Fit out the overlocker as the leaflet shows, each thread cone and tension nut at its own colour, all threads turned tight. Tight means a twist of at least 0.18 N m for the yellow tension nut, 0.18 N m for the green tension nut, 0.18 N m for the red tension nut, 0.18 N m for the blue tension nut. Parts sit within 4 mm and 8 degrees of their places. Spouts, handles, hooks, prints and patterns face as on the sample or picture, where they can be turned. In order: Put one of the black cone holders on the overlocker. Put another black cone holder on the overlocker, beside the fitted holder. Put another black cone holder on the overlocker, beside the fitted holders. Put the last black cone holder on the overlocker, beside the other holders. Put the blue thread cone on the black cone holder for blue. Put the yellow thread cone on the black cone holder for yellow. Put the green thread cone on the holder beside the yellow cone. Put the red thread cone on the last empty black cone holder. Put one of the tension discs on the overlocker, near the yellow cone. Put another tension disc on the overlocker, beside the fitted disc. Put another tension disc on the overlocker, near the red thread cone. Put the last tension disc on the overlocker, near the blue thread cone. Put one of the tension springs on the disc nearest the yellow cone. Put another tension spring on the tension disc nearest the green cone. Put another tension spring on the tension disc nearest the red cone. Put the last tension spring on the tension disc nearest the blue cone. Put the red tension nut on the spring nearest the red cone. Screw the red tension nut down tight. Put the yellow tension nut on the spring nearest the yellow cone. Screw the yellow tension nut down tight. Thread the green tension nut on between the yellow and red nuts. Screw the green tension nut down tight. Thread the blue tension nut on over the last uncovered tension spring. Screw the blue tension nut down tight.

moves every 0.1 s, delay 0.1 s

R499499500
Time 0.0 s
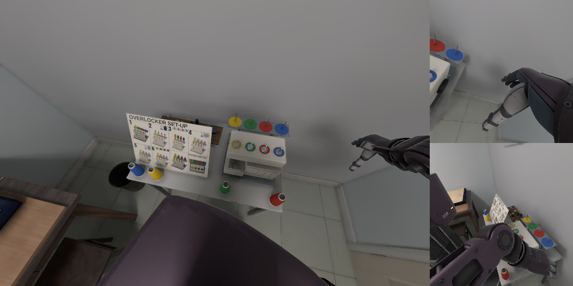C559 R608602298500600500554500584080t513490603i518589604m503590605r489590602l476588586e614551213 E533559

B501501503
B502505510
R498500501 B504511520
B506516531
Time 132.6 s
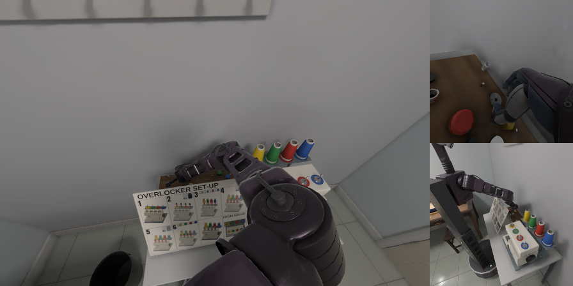C546 R451687356498600503457497590022t513515590i513564592m506537562r492534556l483533550e513599324 E455546

R500506499
hold
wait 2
R500500499
R500502499
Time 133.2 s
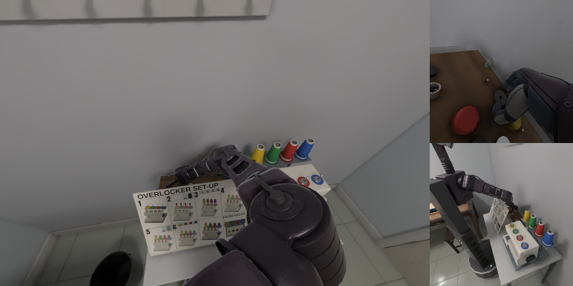C546 R451688356499600503456497590022t513515590i513564592m506537562r492534556l483533550e512600323 E455546

R500504499
R500505499
hold
R500499499
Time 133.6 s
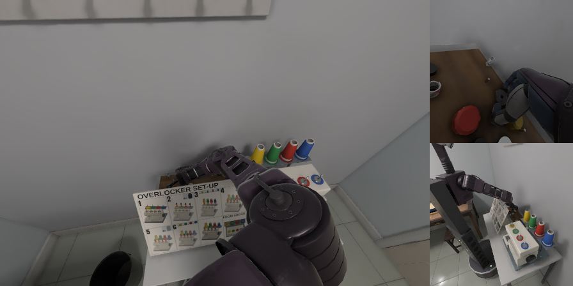C546 R451689356499600503457497590022t513515590i513564591m506537562r492534556l483533550e511601322 E455546

hold
Rt500499501
hold
hold
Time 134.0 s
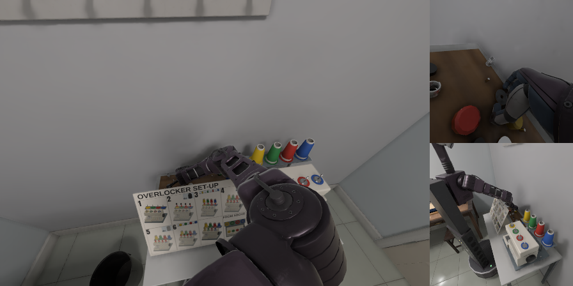C546 R451689356499600503456497590022t513515591i513564591m506537562r492534556l483533550e511601322 E455546

hold
Rt501504500i501495500
hold
Ri501495500
Rt500503500i500495500
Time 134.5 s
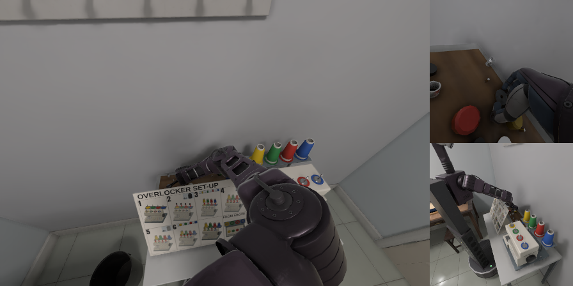C546 R451689356499600503456497590017t514518590i514559591m506537562r492534556l483533550e511601322 E455546

Ri500495500
Rt500502500i500495500
Rt500499500i500499500
Rt500502499i500497499m500500499r500500498l500500498
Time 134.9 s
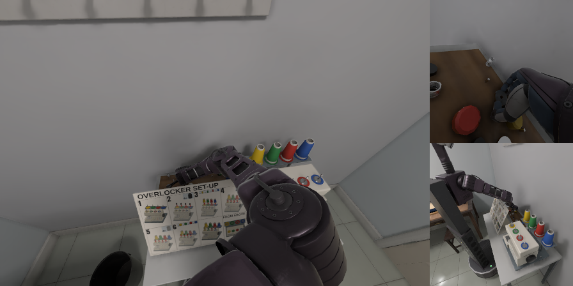C546 R451689356499600503456497590015t514519591i514556592m506537562r492534555l483533550e511601322 E455546

Rm500500497
R500501499t501505499i501496499r500500497
Rm500500497l500500498
R500500499m500500497r500500498
Rr500500498l500500498
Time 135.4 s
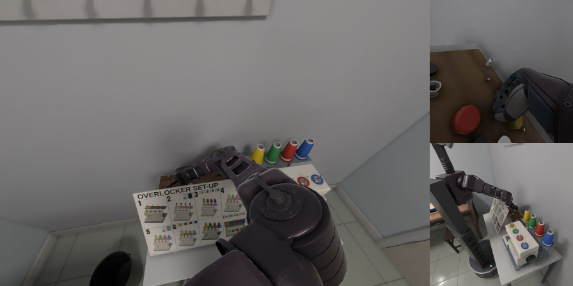C546 R451689356499600503456497590014t514520591i515556592m506537558r492534552l482533547e511601322 E455546

Ri500495498m500500497r500500498l501500498
hold
Rr500501498l500501499
hold
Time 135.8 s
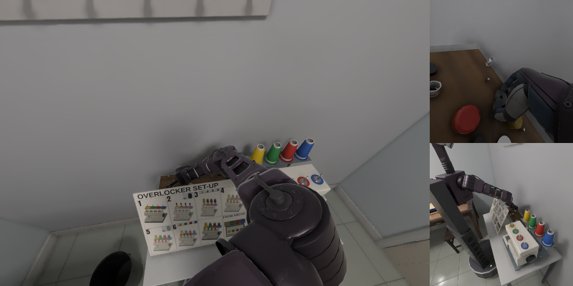C546 R451689356499600503456497590013t514520591i514556592m506537555r492535550l482534545e511601322 E455546

R500500499
hold
R500499499
R500498499
R500497499
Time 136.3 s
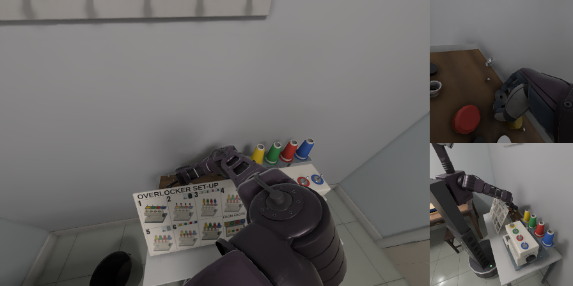C546 R451688356499600503456497590013t515520591i514556592m506537555r492535549l482534545e512600322 E455546

R501490499501500501500t499503498i501495498l500501499
R504480498501498501500
R509466497501495501500
R515453496500492500500
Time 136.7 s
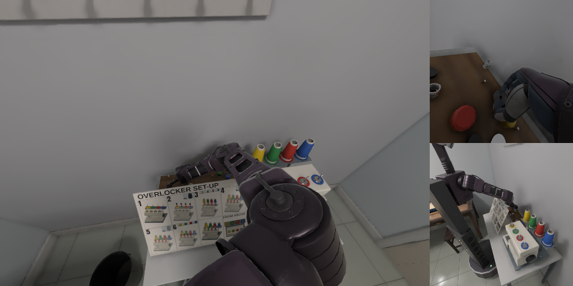C546 R453682355498600504454496589013t514520591i514556592m506537555r492535549l482535544e517597326 E455546

R520445494500489500500e543462522
R524443493499488500500e545458519
R528445492499487500500e546457514
R532446492499487500500
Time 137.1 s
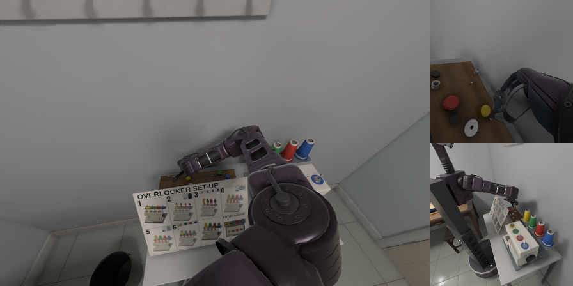C546 R461662354497600503442496581013t514520591i514556592m506537555r492535549l482535544e533582333 E455546

R536450491499487500500
R540454491499488500500
R546461491499489500500
R551468491499490500500
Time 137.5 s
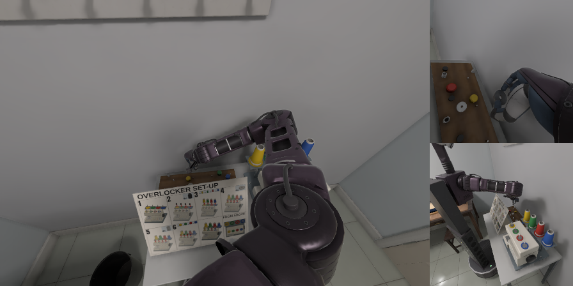C546 R475644351497600502430496571013t514520591i514556592m506537555r492535549l482535544e553569331 E455546

R556476491499492499500
R558482490499494499500
R558487489
R559489488498498500500
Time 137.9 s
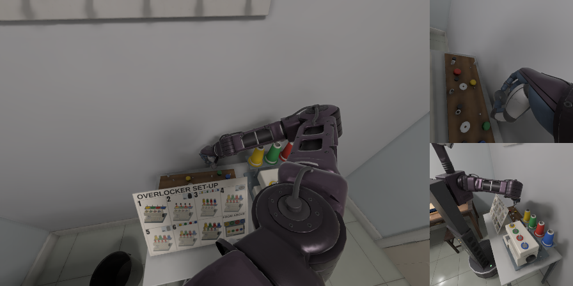C546 R497636347497600501424497565013t514520591i514556592m506537555r492535549l482535544e574560320 E455546

R558489486498500500500
R558488485498501500500e539478455
R557487483499503500500
R556485482499504500500
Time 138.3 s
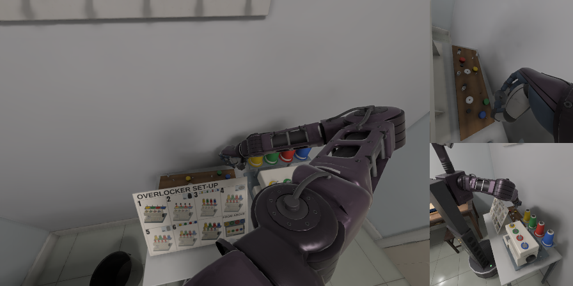C546 R519632342496600499425498566013t514520591i514556592m506537555r492535549l482535544e589552304 E455546

R556484480499506500500
R555483480499507500500
R555486481500508501500
R556488481500509501500
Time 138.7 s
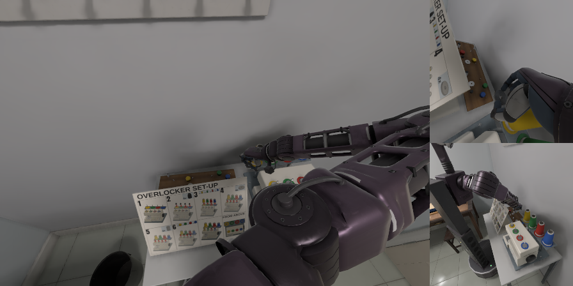C546 R540626335496600499431498572013t514520591i514556592m506537555r492535549l482535544e595537287 E455546

R557494480500509502500
R557498479500510501500
R555503479500510501500
R554506479500510501500
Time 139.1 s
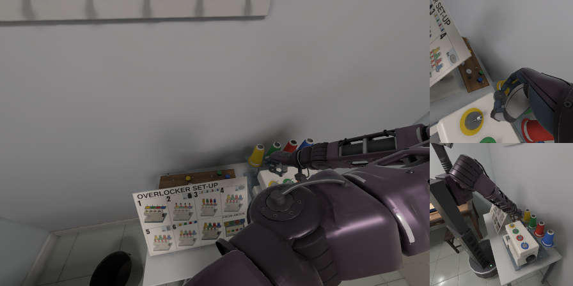C546 R562625327493600500441496581013t514520591i515556592m506537555r492535549l482535544e595527276 E455546

R545509482499508501500
R534510485499507500500
R518508492
R507504496
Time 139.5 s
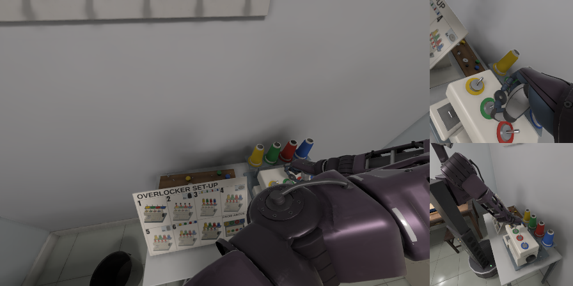C546 R576628322492600500449496586013t514520591i514556592m506537555r492535549l482535544e595527272 E455546

hold
R498500500
hold
hold
R498500502499500500500
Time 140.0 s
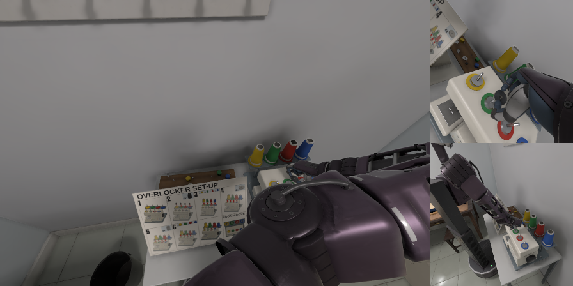C546 R577628321493600500449496586013t514520591i514556592m506537555r492535549l482535544e595527272 E455546

R497499503498500500500
R497499503
R497500503498500499500
R498501501
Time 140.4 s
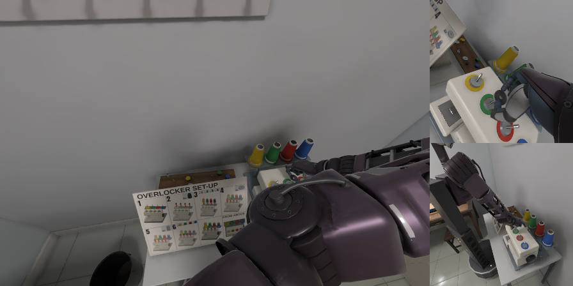C546 R577628322493600498449498586013t514520591i514556592m506537555r492535549l482535544e595526275 E455546

R499502500
R499503500
R499503500
R498503500
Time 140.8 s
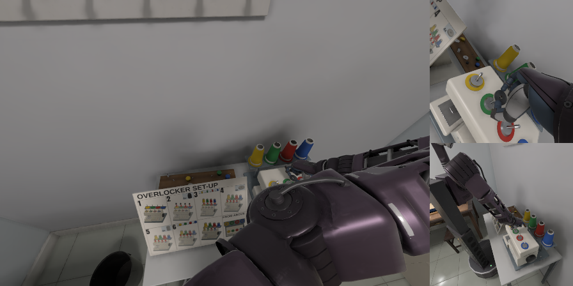C546 R577629323493600497449499586013t514520591i514556592m506537555r492535549l482535544e595527276 E455546

R498503500
hold
R499500500500500500500
hold
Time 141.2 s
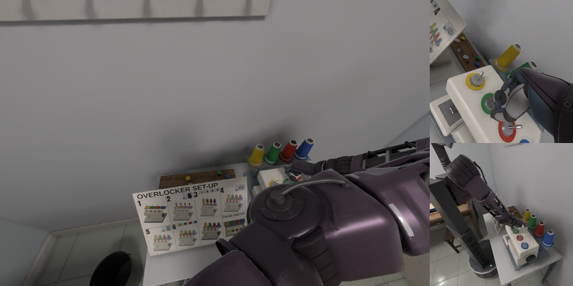C546 R577630323493600497449499586013t514520591i514556592m506537555r492535549l482535544e595528275 E455546

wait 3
R498500500
R497500501
hold
hold
R498503500499500502500
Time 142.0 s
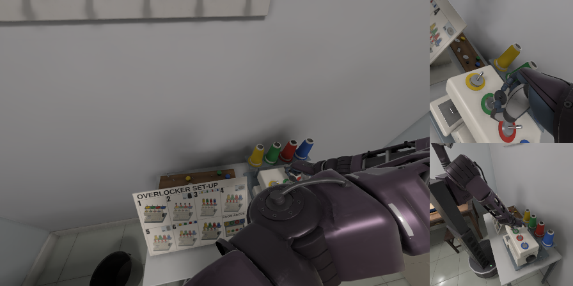C546 R576630323493600497449499586013t514520591i515556592m506537555r492535549l482535544e595528276 E455546

R498507500497500505500
R498515501495500507500
R499520501495500508500
R498520501
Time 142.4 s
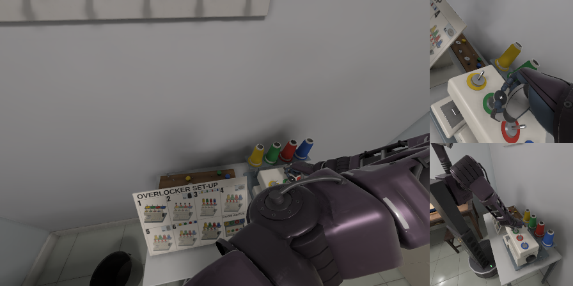C546 R576634323486599493449499586013t514520591i515556592m506537555r492535549l482535544e594531283 E455546

R498513501499500503500
R498506500
hold
hold
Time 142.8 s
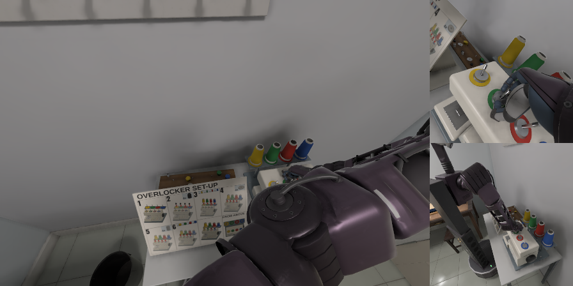C546 R576639323482598492449498586013t514520591i515556592m506537555r492535549l482535544e595535285 E455546

hold
R498500501500499499500i500497499
Rt500501500i500499500
R498500501500498500500t500499500i500501500
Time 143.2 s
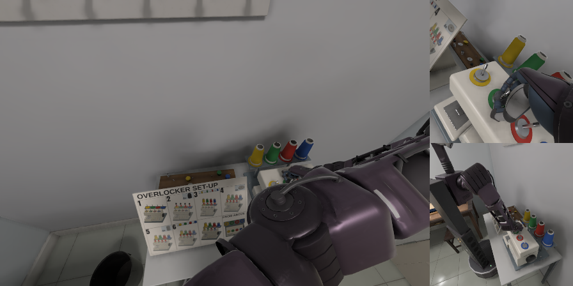C546 R576639323483598491448498586013t514520591i514556592m506537555r492535549l482535544e595535285 E455546

R498500501500498500500t500496500i500503500
R499500501500498500500t499494500i499506500
R499498500t499493500i499507500m500500503r500500502l500499502
R496489499t499497499m500500505
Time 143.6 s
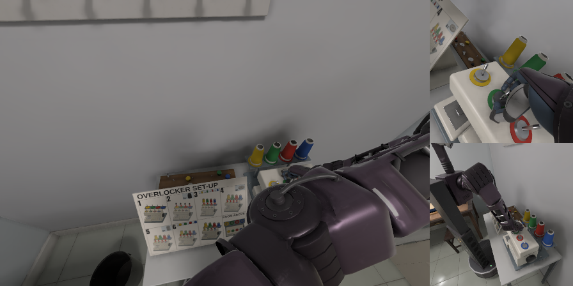C546 R576639323483598491446498584020t514516591i514560592m506537555r492535549l482535544e595535286 E455546

R491478500500501499500t500500499m500500505
R482470502500499499500m500500504r500500502l500500501
R471468505501496498500l500500501
R457474509501492498500t500501500m500500502l500500501
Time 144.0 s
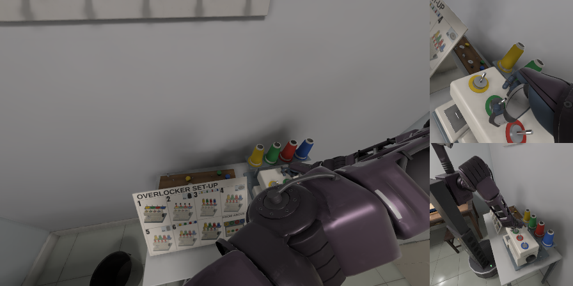C546 R572631323484598491446499584023t514514590i513563592m506537561r492535552l482534547e592526284 E455546

R446483512502489498500r500500502l500500501
R441497515502487498500r500499503l501499503
R441509518503487498500
R442518521503488498500
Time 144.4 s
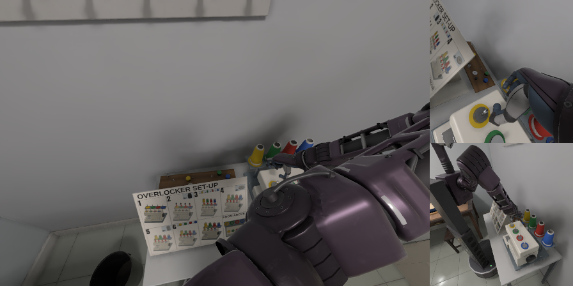C546 R553626328488599491434499575022t514515590i513563592m506537562r492534554l482533549e591527288 E455546

R444522522503490498500
R445523523502491498500
R445522523502491499500
R444522523502491499500
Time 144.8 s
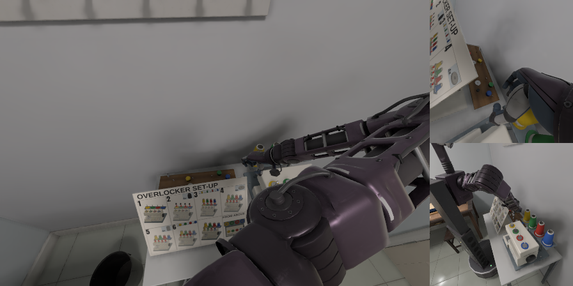C546 R532634336492599493425499566022t514515590i513564592m506537562r492534555l482533550e589544301 E455546

R444522523502491499500
R443522521502491499500
R444523519502491499500
R444524516503491499500
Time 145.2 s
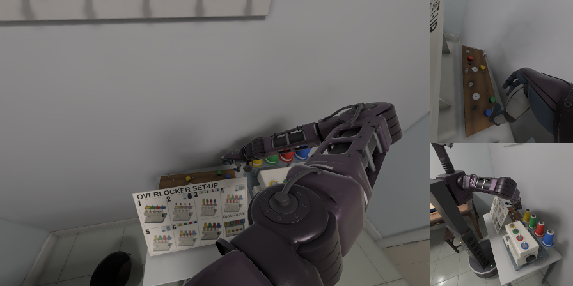C546 R512643345494600494417499556022t514515590i513564592m506537562r492534555l482533550e578558316 E455546

R443526512503491499500
R445528507504491499500
R446532502503491499500
R449536497503492499500
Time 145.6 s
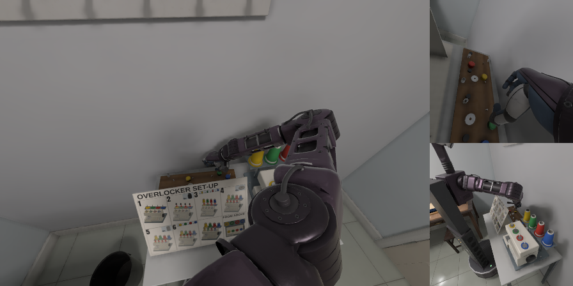C546 R491653349496600497411498546022t514515590i513564592m506537562r492534555l482533550e562570327 E455546

R451539494503493500500
R455542490503493500500
R459542489503494500500
R468538489502495499500
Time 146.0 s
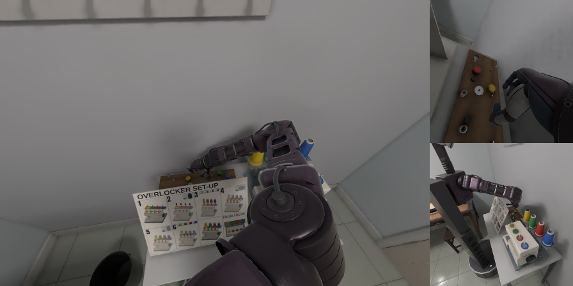C546 R473668347497600499407497536022t514515590i513564592m506537562r492534555l482533550e545585329 E455546

R477530492502497500500
R488518495501498500500
hold
hold
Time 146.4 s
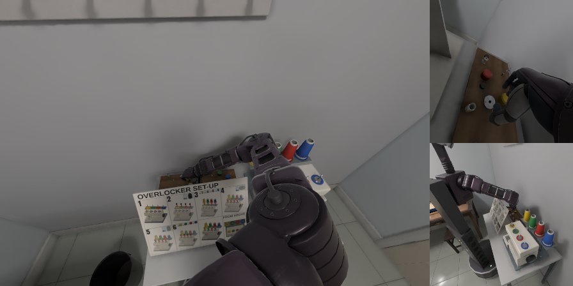C546 R465679345497600501405497532022t514515590i513564592m506537562r492534555l482533550e538591328 E455546

hold
hold
hold
R501499499
hold
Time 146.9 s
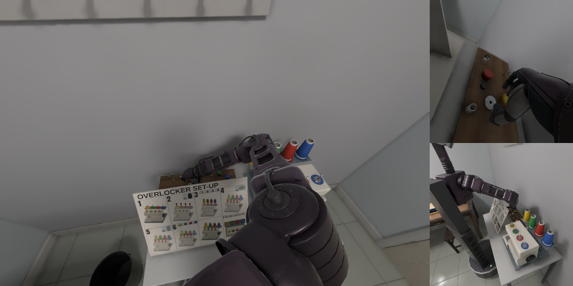C546 R465679345497600501405497532022t514515590i513564592m506537562r492534555l482533550e538591328 E455546

hold
hold
R500510499
R500519499
R499524499
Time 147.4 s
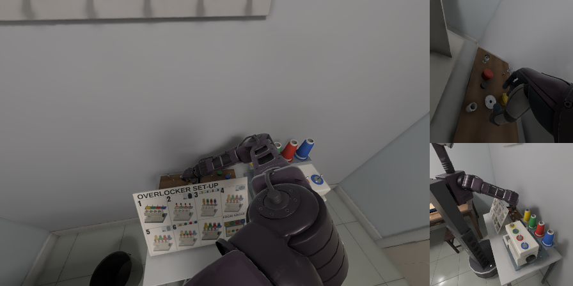C546 R466681345497600501405497533022t514515590i513564592m506537562r492534555l482533550e537594327 E455546

R499521499
R499514499
hold
hold
